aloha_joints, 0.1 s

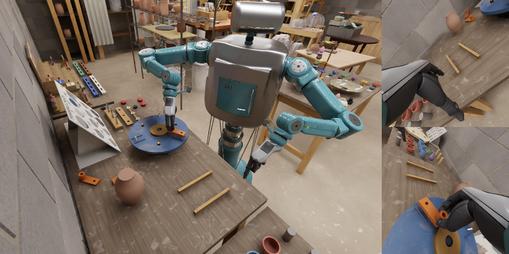R joints 80 64 -81 131 51 -63 53, 452 -197 144, 1 3 -100, 93 36 2, 15, tips 16 29 124, 24 59 126, 7 60 125. L joints 48 55 -46 121 49 -71 31, 484 218 112, 0 -1 -100, -92 39 0, 72, tips 15 12 123, 16 -106 124, 6 -44 74. Torso joints 289. Base. Camera 1059 223 706, -70 -37 -61, -48 87 3
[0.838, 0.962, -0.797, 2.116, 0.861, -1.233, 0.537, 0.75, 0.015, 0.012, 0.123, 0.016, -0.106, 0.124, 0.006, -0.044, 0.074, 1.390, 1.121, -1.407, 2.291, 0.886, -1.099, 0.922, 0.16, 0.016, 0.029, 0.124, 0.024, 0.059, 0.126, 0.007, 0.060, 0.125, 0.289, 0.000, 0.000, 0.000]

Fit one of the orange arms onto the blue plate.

[0.838, 0.962, -0.797, 2.116, 0.861, -1.233, 0.537, 0.75, 0.016, 0.011, 0.124, 0.016, -0.105, 0.124, 0.006, -0.044, 0.075, 1.377, 1.119, -1.412, 2.288, 0.870, -1.090, 0.926, 0.01, 0.018, 0.045, 0.119, 0.022, 0.051, 0.123, 0.006, 0.054, 0.122, 0.289, 0.000, 0.000, 0.000]
